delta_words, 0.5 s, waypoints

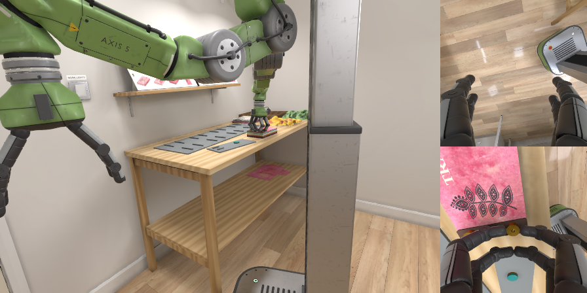R 200 286 1357, -8 99 -6, 61 0 -79, 19, tips 19 -18 130, 18 17 131, -18 8 129, -18 -8 129. L -243 129 327, 0 100 0, 80 0 61, 126, tips 18 74 147, 18 -74 147, -18 -74 147, -18 74 147. Base. Camera 324, -2 25 97, 100 7 0

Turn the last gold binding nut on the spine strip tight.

R right 0 tipaway 0 open 11t499494501i500504500m500511500r500488501 L right 0 B500500500
